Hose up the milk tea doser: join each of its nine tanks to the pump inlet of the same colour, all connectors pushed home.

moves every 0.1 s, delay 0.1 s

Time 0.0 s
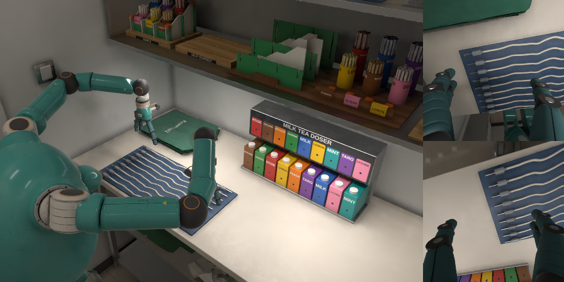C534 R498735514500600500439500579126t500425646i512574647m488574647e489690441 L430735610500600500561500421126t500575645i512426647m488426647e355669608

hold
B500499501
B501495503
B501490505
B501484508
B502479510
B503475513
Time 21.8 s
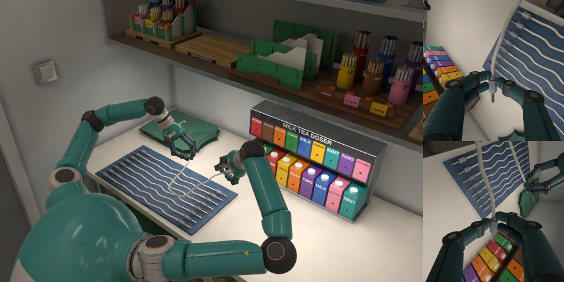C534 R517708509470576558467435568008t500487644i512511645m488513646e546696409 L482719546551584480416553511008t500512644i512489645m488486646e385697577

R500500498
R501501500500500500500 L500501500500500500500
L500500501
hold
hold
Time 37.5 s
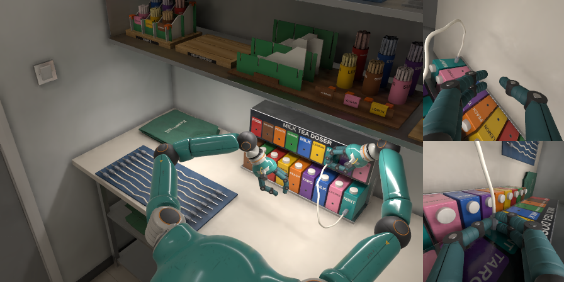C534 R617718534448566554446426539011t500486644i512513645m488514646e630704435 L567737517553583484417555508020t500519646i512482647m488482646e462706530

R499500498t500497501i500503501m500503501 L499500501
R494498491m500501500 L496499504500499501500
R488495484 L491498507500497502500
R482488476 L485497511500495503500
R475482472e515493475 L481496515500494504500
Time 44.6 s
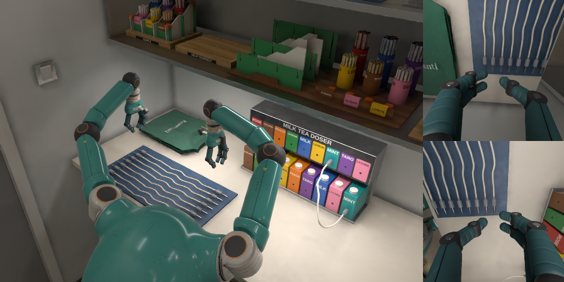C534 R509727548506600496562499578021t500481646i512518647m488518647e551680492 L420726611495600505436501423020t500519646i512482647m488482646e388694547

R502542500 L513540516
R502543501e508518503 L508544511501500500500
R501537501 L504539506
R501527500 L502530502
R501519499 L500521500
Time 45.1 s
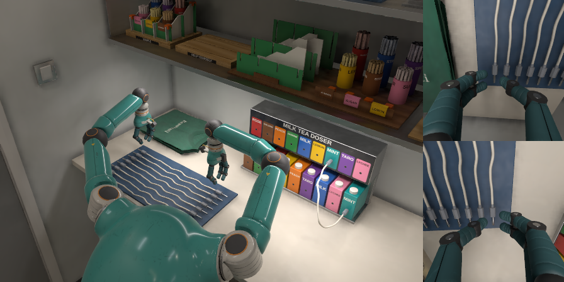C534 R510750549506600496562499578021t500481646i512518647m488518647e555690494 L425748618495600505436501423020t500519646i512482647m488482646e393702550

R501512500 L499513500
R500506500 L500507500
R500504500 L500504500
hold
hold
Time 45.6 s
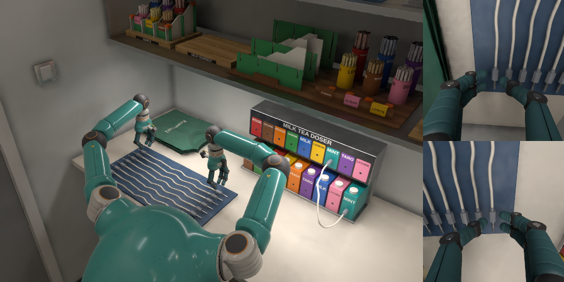C534 R510755549506600496562499578021t500481646i512518647m488518647e556694495 L425754618495600505436501423020t500519646i512482647m488482646e392705550

hold
R500506501500501500500 L500507499500499500500
R500512501 L501514499
R500514501 L501516500
R500512501 L501513500
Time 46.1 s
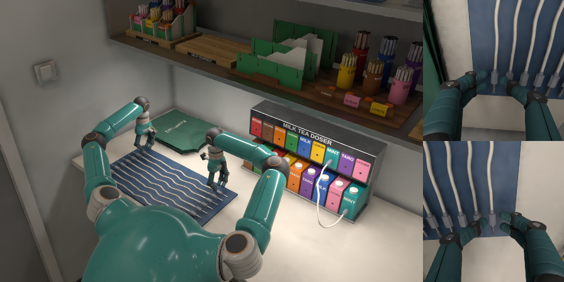C534 R510758549506600496563499578021t500481646i512518647m488518647e556695495 L426758618495600505436501423020t500519646i512482647m488482646e391706550

R500511500 L500511500
R500510500 L500510501
R501510500 L501510501
R501509500 L501509501
R501508500 L500506501
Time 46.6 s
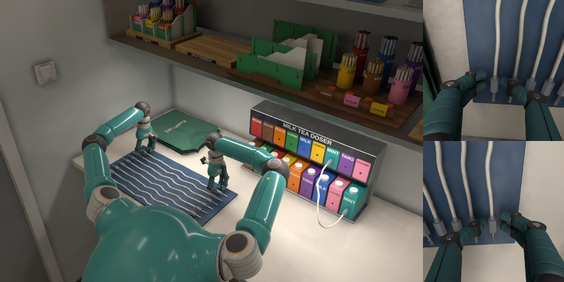C534 R510763549506600497563499578020t500481645i512518646m488518647e557698496 L426764618495600505436501423020t500519645i512482647m488482646e391709550

hold
hold
Rt500503499i500498499m500498499 Lt500498499i500502499m500502499
Rt500510497i500493498m500492498 Lt500491497i500507498m500507498
Rt500516494i500488496m500488496 Lt500484494i500512496m500512496
Rt500516493i500488496m500488495 Lt500484494i500512496m500512496
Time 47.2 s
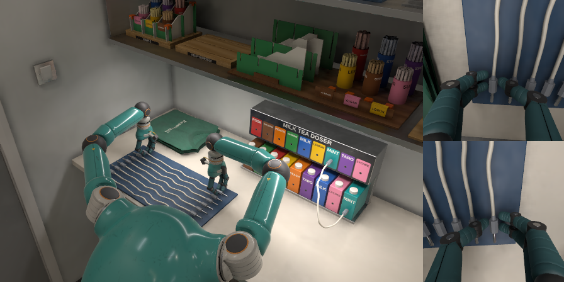C534 R510764549505600497563499578012t500486644i512515645m488515646e557699496 L426764618496600505436501423012t500514643i512485645m488485645e391710551

Rt500513495i500490497m500488496 Li500510497m500511496
Lt500488495m500512496
hold
hold
L500503500
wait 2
R501498500500499500500 L500493500500502499500e498493499
R501489500501497500500e502490497 L499481500500505497500
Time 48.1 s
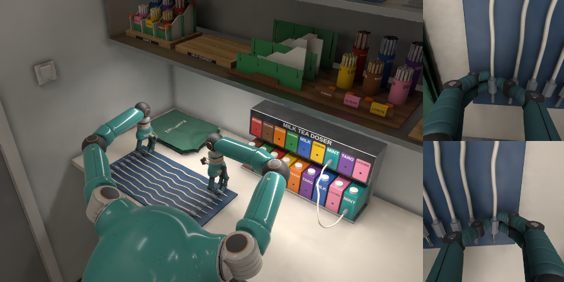C534 R510764549506600497563499578009t500488643i512513644m488514646e557699496 L426764618496600506436502423008t500512643i512488645m488485646e391710551

R500476499503495500500 L499466500501508495500
R500467499504494500500 L500457498501511494500
R500462499504493500500t500513494i500490496m500487495 L506455492501513492500
R500461499504493500500 L514459485500514491500
R501460497505491500500 L523465477501515491500
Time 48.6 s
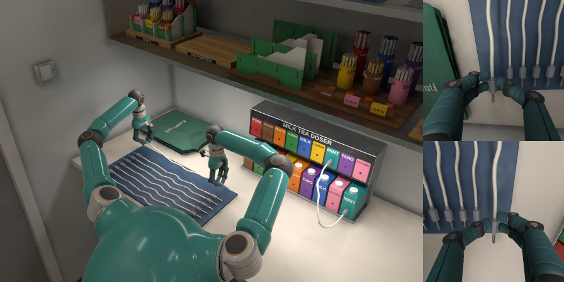C534 R511750549506600503555495583009t500488643i512513645m488514646e559691493 L427746617507600507425510435008t500512643i512488645m488485646e388703549

R503461496506490501500e509479487 L530473470501515490500e487491493
R506466493506489501500 L534480466501514490500e487494493
R508472492506488501500 L535484465501513491500e490496494
R509477491506488501500 L536489465501513492500
R510480489507488501500 L537490464501513491500
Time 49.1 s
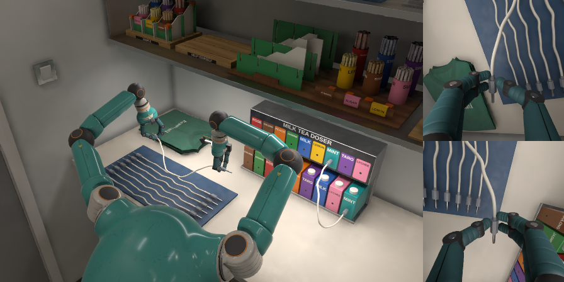C534 R513731547502599515538485591009t500488643i512512645m488514646e565682486 L444732601526597505413525457008t500512643i512488645m488485646e382699545

R510483488507488501500 L537491464500512491500
R511488488506488501500 L537493464500512492500
R512489488506488501500 L538494464500512492500
R512491487506488501500e521498478 L537494465501512492500e505500503
R512492486506488501500 L538494464501512492500e507501504
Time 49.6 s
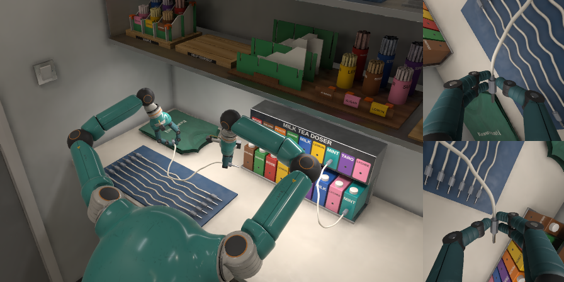C534 R519722541496596527517474595009t500488643i512512645m488514646e576681476 L465727581541591498411540479008t500512643i512488645m488485646e381700545

R513493486506488501500 L537494464501511491500e509502505
R513495487506488501500 L537495464500511492500e513504507
R513494487507488501500 L537494465500512492500e516504508
R513494486507488501500 L537494465501512492500e518503508
R513494486506488501500 L538494464501512492500
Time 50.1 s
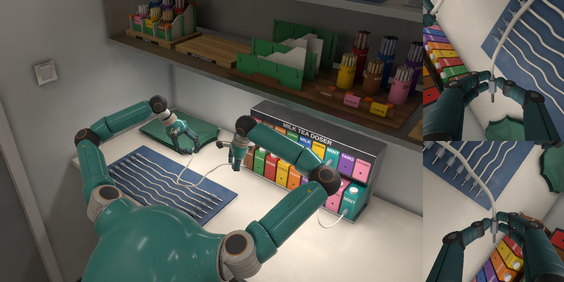C534 R525718533486592537495462592009t500488643i512512645m488514646e588682463 L486724561553584489415553500008t500512643i512488645m488485646e387701548

R513494486506488501500 L538493464501511492500
R513494487506488501500 L536494466501511492500
R511496489505490500500 L531495471500510493500
R508497491504492500500 L524496477500508494500
R505497494503494501500 L517497484500505496500
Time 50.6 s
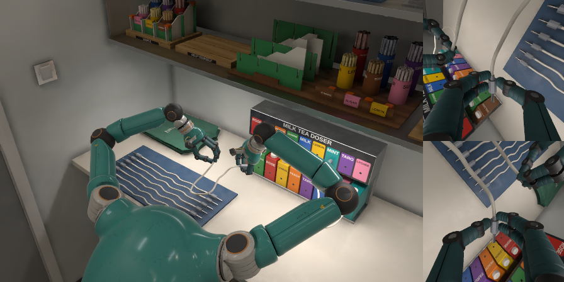C534 R532714526476587544476451584009t500488643i512512645m488514646e596686449 L506720542561576479426564518008t500512643i512488645m488485646e401704553

R504498496502496501500 L512498489500503497500
L507499494500502498500
Le501498500
R500500500
hold
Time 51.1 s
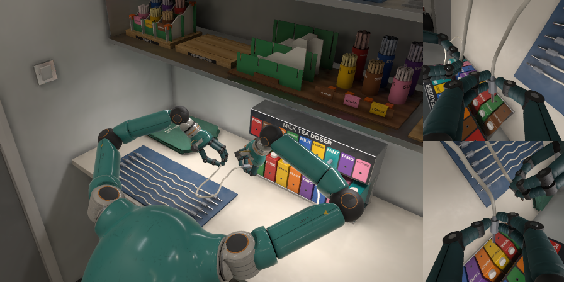C534 R534714524472585545471448580009t500488643i512512645m488514646e598688445 L512719536563573475430568522008t500512643i512488645m488485646e406704554

hold
hold
hold
B500496499
B499491497
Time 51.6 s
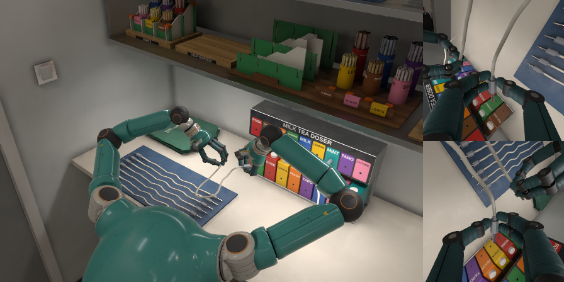C534 R534713524472585545471448580008t500488643i512512645m488514646e598688445 L512719536563573475430568522008t500512643i512488645m488485646e405704554

B499486495
B499482494
B498477493
B497473492
B497470490
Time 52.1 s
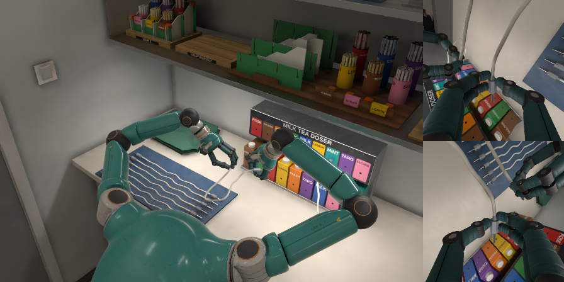C534 R544713518474585545473448581008t500488643i512512645m488514646e605688438 L523719531563573474431568524008t500512643i512488645m488485646e415704551

B497468489
B497466489
B497464489
B497464488
B497464488
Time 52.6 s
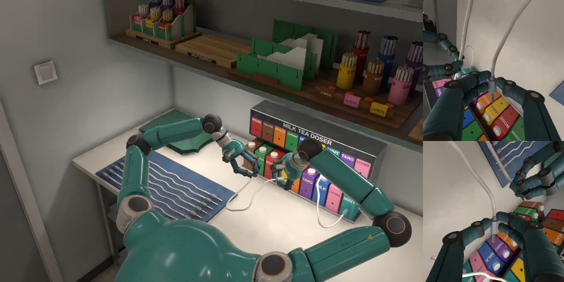C534 R564713504475585547476448582008t500488643i512512645m488514646e621688423 L543719518562573471432568527008t500512643i512488645m488485646e435704543

B497465489
B497468490
B498470490
B498473491
B498477492
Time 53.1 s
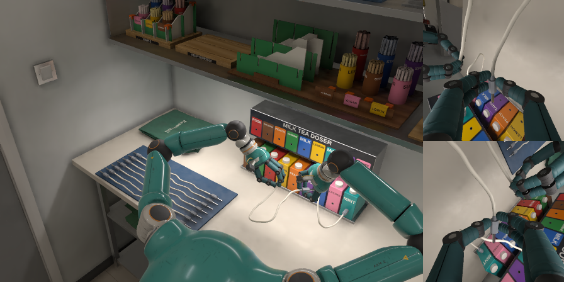C534 R583713490477585548480448583008t500488643i512512645m488514646e636688406 L562719505560573469433568530008t500512643i512488645m488485646e456704534

B498481494
B499486496
B499491497
hold
hold
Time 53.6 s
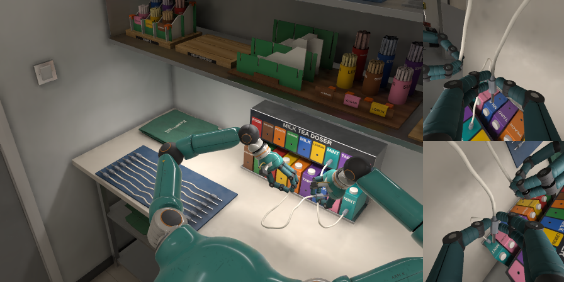C534 R591713484478585548481448583008t500488643i512512645m488514646e644688398 L571719498560573468433568531008t500512643i512488645m488485646e467704529

hold
hold
hold
R503499496502497500500 L501510500
R505497492503494500500 L500522500
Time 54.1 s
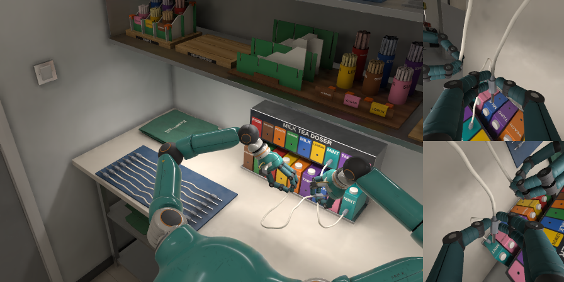C534 R591713484478585548481448583008t500488643i512512645m488514646e644688398 L571719499560573468434568531008t500512643i512488645m488485646e467704529

R509495488505491500500 L501534500
R512494486506489500500 L502542501
R514494486507487500500 L508546506500503499500
R516494489508486500500 L515546513501506497500e505526501
R520495496508485500500 L524540523501508495500
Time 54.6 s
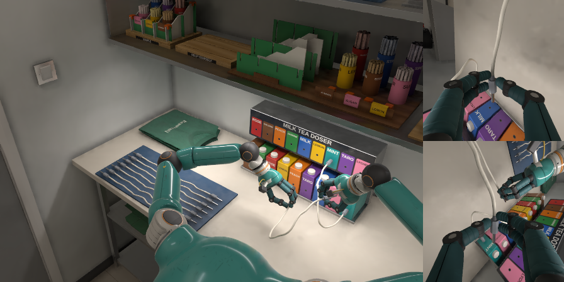C534 R597710477468579552465439571008t500488643i512512645m488514646e646691385 L573741500560572465435569533008t500512643i512488645m488486646e465714530

R524496505508485500500 L532531529501511493500
R529497518508486501500e502506507 L538523529501512492500
R532499527507487501500 L541520525501511493500
R529500529506488500500 L541514512501508495500
R525501527506491500500 L538508498501505496500
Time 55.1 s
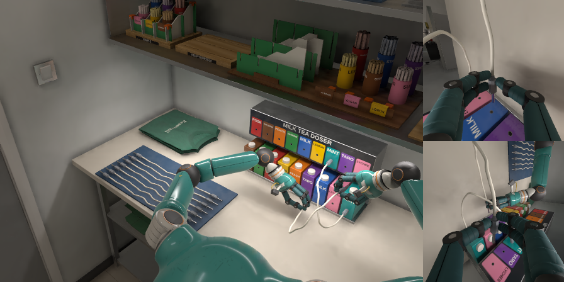C534 R611709485453571552450430550008t500488643i512512645m488514646e647695384 L592756514560565454452575545008t500512643i512488645m488486646e482729528

R520500523505493500500 L531501490
R516500518504495500500 L524500488t500489495i500508497m500510496
R512500513503496500500 L517499490t500492497i500506498m500508497
R508500509 L512499493
R504500506501499499500 L507500496e506495499
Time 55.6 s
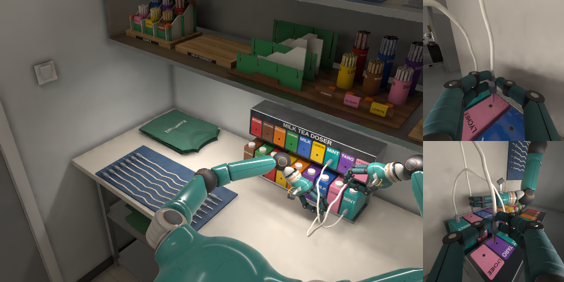C534 R620709495446567552445426539008t500488643i512512645m488514646e647700397 L606757509560564452456576547008t500512643i512488645m488486646e497730524

R503499503 L504500498500500500500e503496499
hold
R500500501 L500500499
hold
hold
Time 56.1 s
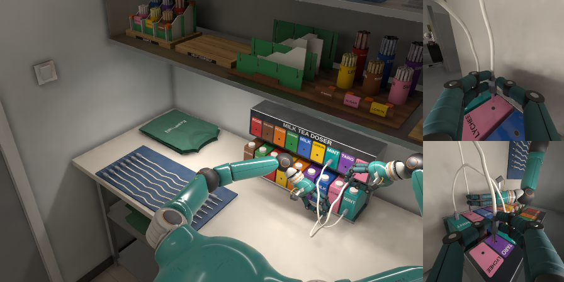C534 R622709497446567552444426538008t500488643i512512645m488514646e647700399 L608757508560564453456576547009t500513644i512488645m488486646e499729523

hold
hold
L502500503t500485493i500511496m500513495
L504500506500499500500t500479490i500515494m500518493
L505500506t500479489i500516493
L505500506t500479489m500518492
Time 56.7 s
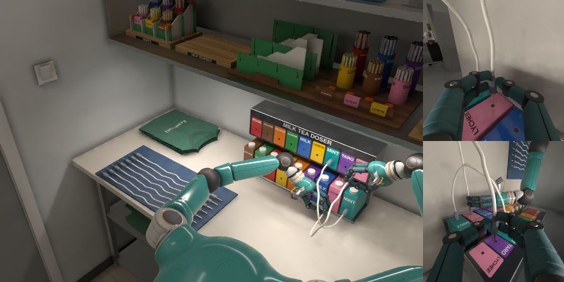C534 R621709497447567552444426538008t500488643i512512645m488514646e647700399 L609757510561564453455576547007t500512644i512488645m488486646e500729523

L504500505m500519492
L504500504
L503500504
L503500504
hold
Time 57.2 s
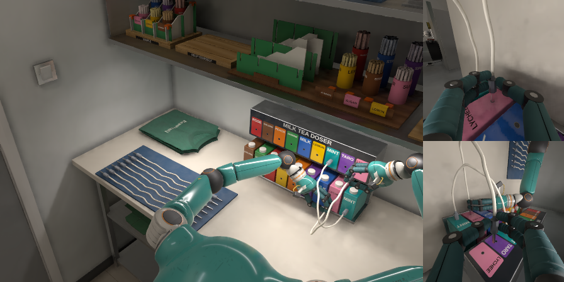C534 R621709497447567552444426538008t500488643i512512645m488514646e647700399 L611757512561564453455576547007t500511644i512489645m488486646e503729522

Lt500477487i500518492m500520491
hold
hold
L504500505t500472483i500522489m500525488
L508500510500499500500t500471482i500523488m500526487
L509500512t500469480i500525487m500528486
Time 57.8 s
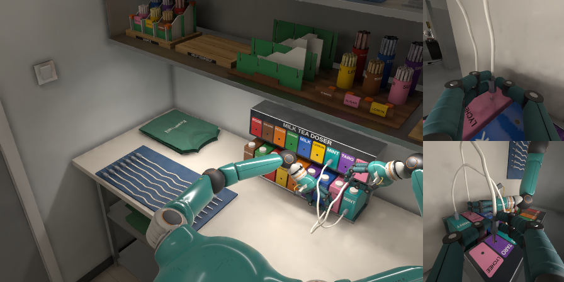C534 R621709497447567552444426538008t500488643i512512645m488514646e647700399 L612757513561564453455576547007t500511644i512489645m488486646e505728521

L508500515501497499500t500466476i500528485m500531484
R501500500500499501500 L509501515t500463472i500531482m500534481
R501501501 L511500518
R502502502500500500500 Lm500534480
hold
